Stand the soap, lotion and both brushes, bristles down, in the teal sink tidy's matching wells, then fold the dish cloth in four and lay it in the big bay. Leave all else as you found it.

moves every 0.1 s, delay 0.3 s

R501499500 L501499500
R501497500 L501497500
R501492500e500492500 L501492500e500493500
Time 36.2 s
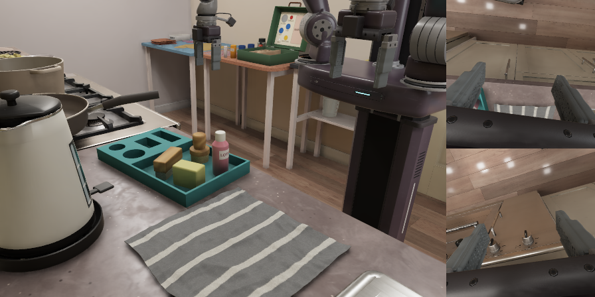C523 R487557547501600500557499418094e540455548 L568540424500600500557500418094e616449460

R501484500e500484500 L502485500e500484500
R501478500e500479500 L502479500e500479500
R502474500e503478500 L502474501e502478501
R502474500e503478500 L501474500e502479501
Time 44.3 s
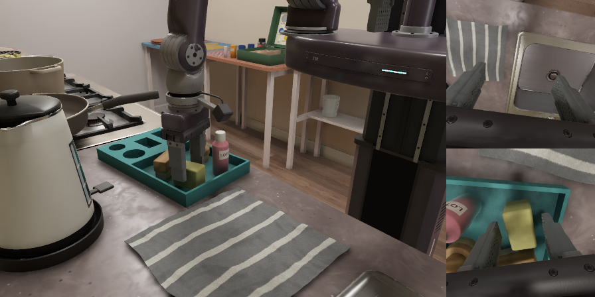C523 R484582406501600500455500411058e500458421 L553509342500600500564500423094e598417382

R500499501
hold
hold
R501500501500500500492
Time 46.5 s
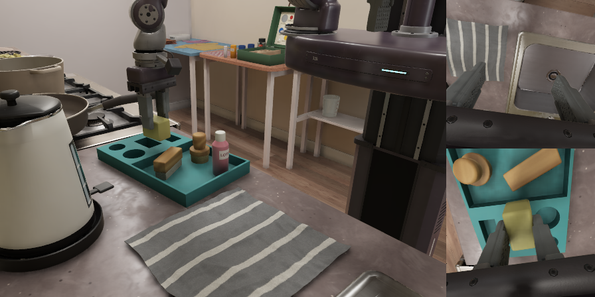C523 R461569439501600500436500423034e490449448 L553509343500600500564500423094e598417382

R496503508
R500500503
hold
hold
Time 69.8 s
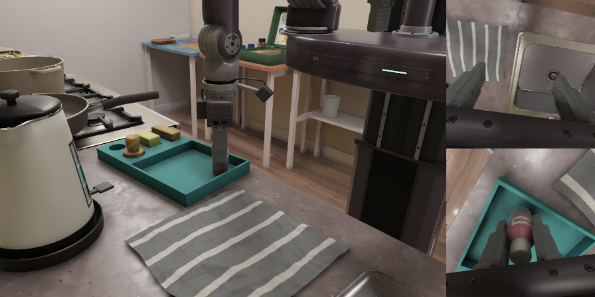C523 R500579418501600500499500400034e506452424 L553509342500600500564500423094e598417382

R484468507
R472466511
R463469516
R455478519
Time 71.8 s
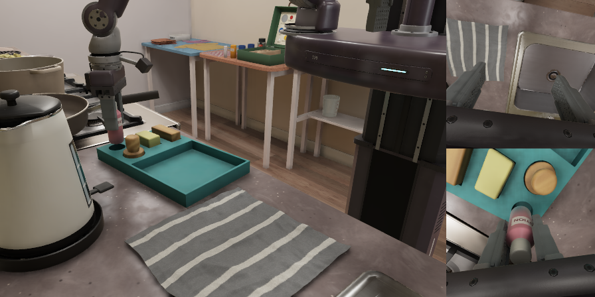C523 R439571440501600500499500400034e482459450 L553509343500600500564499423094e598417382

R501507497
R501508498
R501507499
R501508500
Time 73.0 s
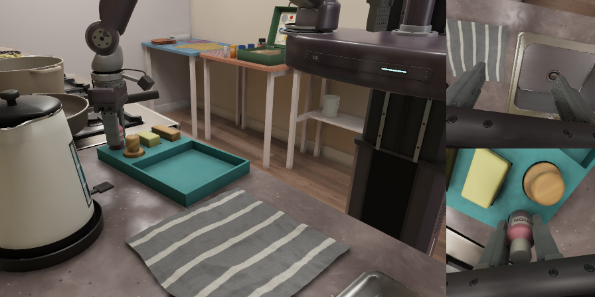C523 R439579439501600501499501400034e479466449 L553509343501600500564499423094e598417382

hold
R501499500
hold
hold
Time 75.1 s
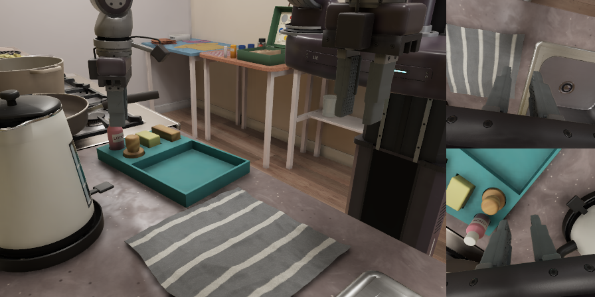C523 R452560411494600501517501401029e495449434 L543538356501600500565499424028e580426377

R522499451498488504500 L492525513
R523499451498488503500 L492525513
R523499451498488503500 L492525512
R522501452497489503500 L492525513500499501500
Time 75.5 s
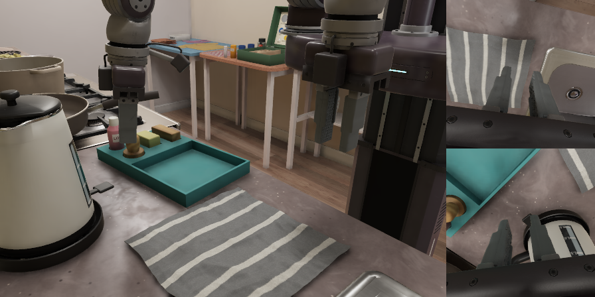C523 R461560390488599497533502406029e502450423 L539550361501600500566499425028e571432376

R521506453497489503500 L491525513
R521511455497489503500 L492525513
R520516458497490503500 L492525513
R518521460497491503500 L491525513
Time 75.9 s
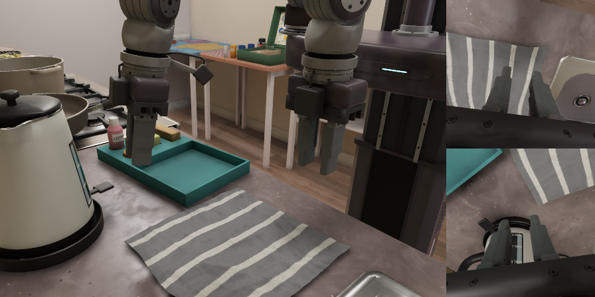C523 R471561370485599493549501413029e509454413 L535561367500600499566499425028e562440377

R518523461498492502500 L492524512
R518523462498492502500 L493521511
R517522465497493502500 L495517509500499500500
R515519470497495502500 L496514508
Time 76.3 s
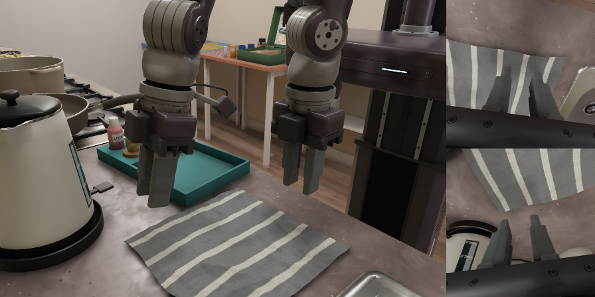C523 R479569352482598488560501420029e514465403 L531572372500600499566500425028e553450379

R511514477498496501500 L497510506
R507509485 L498506504
R503504493 L499503503
hold
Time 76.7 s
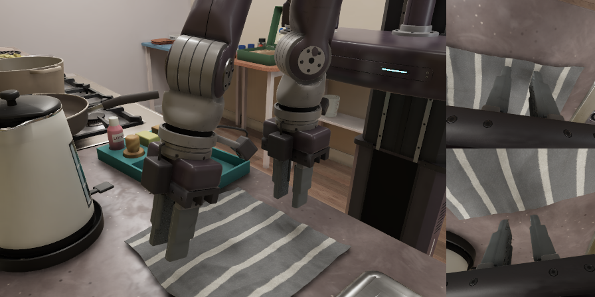C523 R485578339481597484566501425029e518476396 L528579375500600499567499426028e549455380

hold
hold
hold
hold
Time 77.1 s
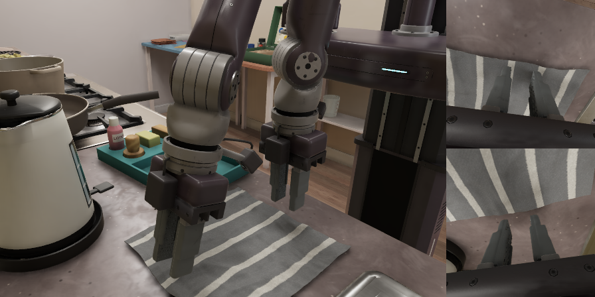C523 R486579337481597483567500426029e518478395 L528580375500600500567499426028e549456381

L501499501
L502498501
hold
R501499502
hold
R500499501
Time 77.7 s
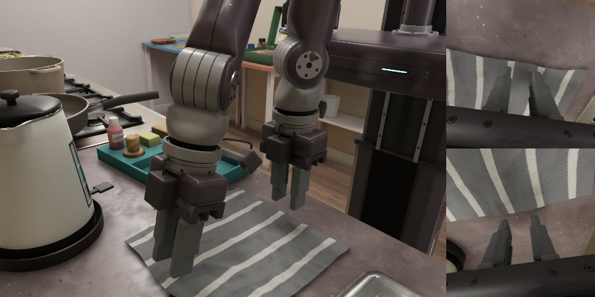C523 R486579337481597483567500426029e518478395 L528580375500600500567500426028e549456381

R500503501 L499503500
R500510501500499500500 L497509499
R499516502 L496515498501500500500
R499518501 L497517498
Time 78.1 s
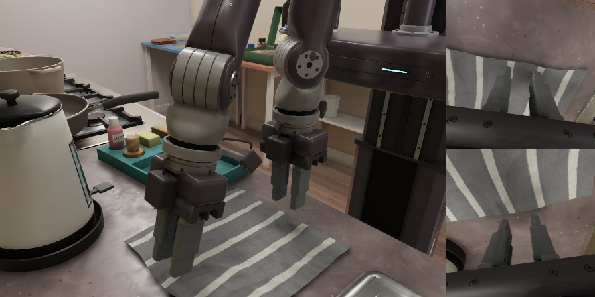C523 R486580337481597483567500426029e518479395 L528580375500600500567500426028e548457381

R500517501 L498516499
R501513501 L499513500500500501500
R501508502 L501508501
hold
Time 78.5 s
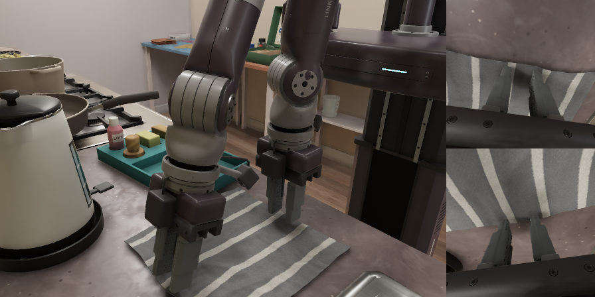C523 R485587337482597483567500426029e517485395 L526587374501600501567500426028e545463379

R501501501
hold
hold
R501502501500500500490 L501502501500500500490
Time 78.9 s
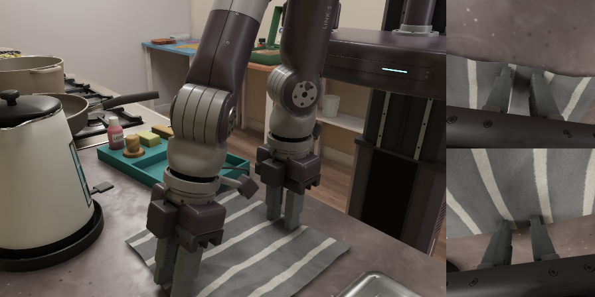C523 R485589338481597483567500426029e517487394 L526589374500600501567501426028e545465379

R501503501500500500490 L501503501500500500490
R500504501500500500490 L501504501500500500491
R500504501500500500491 L501504501500500500491
R500504502501500500495 L501504500500500500495
R500503502501500500495 L501503500500500500495
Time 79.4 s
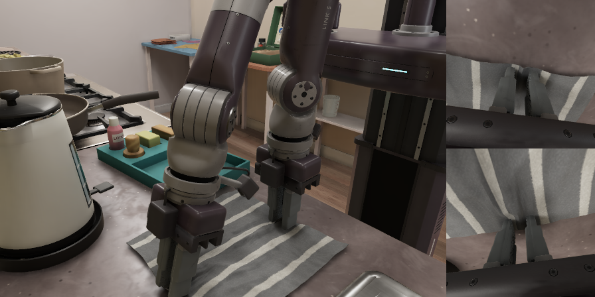C523 R485589337481597483567500426010e517487394 L526589374500600500567500426010e544465379

hold
R500502501 L501502500
hold
R501500501 L501500500
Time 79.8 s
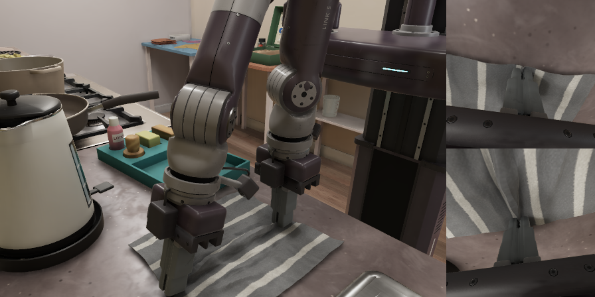C523 R485589337481597483567500426003e517488394 L526589374500600500567500426003e545465379

R501495501 L502496500
R502489499 L503489499
R503480498 L504480498
R504473497 L505474498
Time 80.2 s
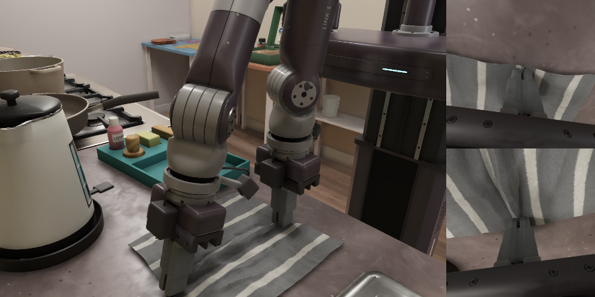C523 R485589337482597484567501426003e517487394 L526589374500600501567500426003e545465379

R505466496 L506467497
R506462494 L506463496
R506460494 L506461495
R505461494 L506462495
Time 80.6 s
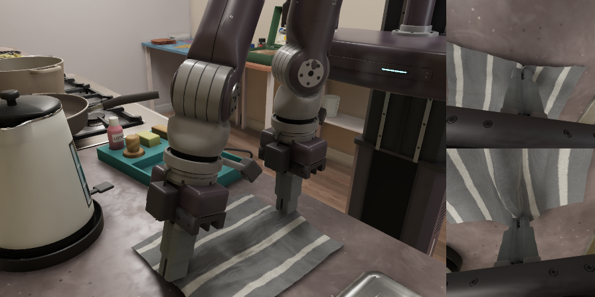C523 R486578336481597484567501426003e519478395 L528578373499600500567501426003e550455379

R505466496 L505467496
R504472497 L504473497
R503480497 L503481498
R502487498 L502487499
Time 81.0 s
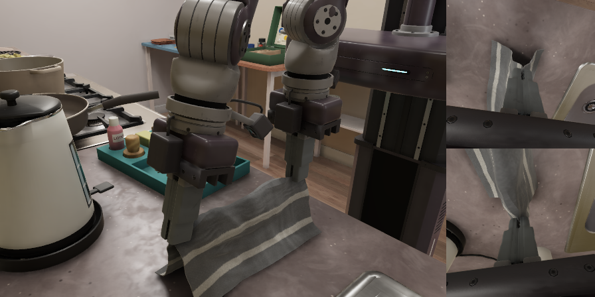C523 R489562333481597484568501426003e521468397 L530562370499600500567501426003e559442379

R501492500
L500498500
R500499501
L501499501
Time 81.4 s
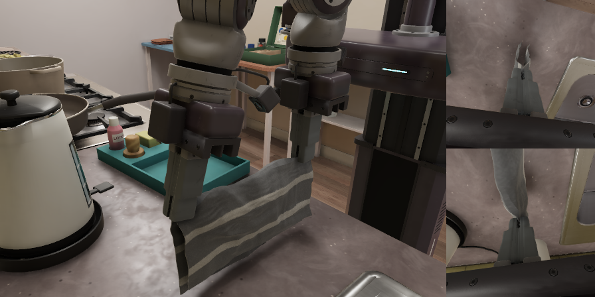C523 R490556332481597484567501426003e522465397 L531556369500600500567500426003e563438379

hold
R500500502 L500501503
R496504506 L496505507
R491510511 L492510511
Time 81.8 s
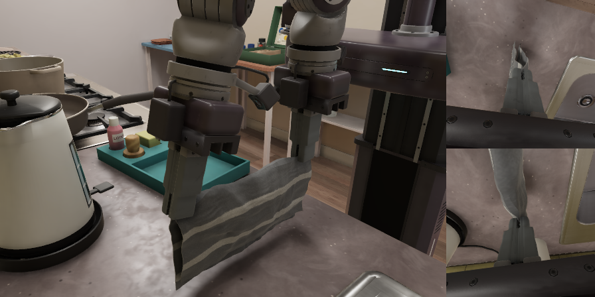C523 R489556332481597484567501426003e522465397 L531556369500600500567500426003e563438379

R486516517 L487515517
R483521521 L483520522
R481524523 L481524524
R481526524 L481526524
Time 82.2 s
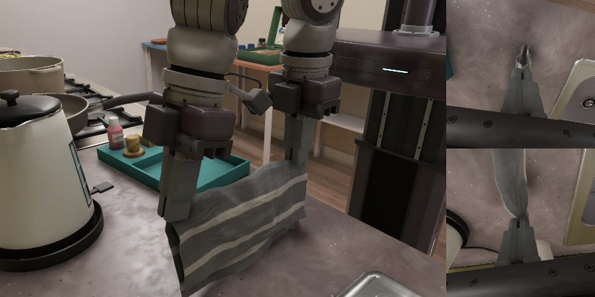C523 R486561336482597484567501426003e520466398 L528561373500600500567500426003e559442381

R481525524 L482526524
R483525522 L484526523
R485524519 L485525520
R486524517 L487524517
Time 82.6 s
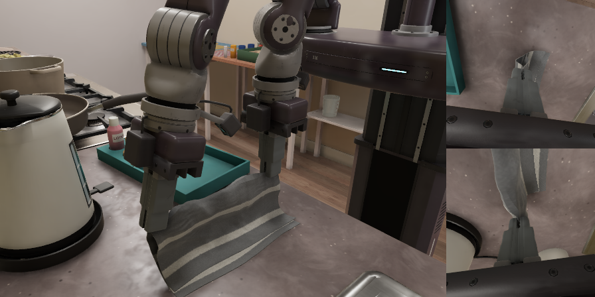C523 R477572346482597484568500426003e513470401 L519572383500600500567500426003e549452387

R487522515 L488523516
R490520513e494509501 L490521514e494525508
R492516510 L493516511
R495511507500500500515 L495511508501500501515
